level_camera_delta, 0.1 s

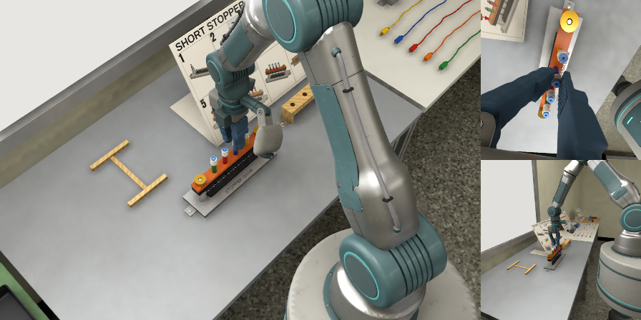R -9 1051 770, 5 100 -5, 71 -7 -70, 13. Camera 1187, 0 82 57, 100 0 0

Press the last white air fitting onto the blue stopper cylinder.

R501501501503500504487
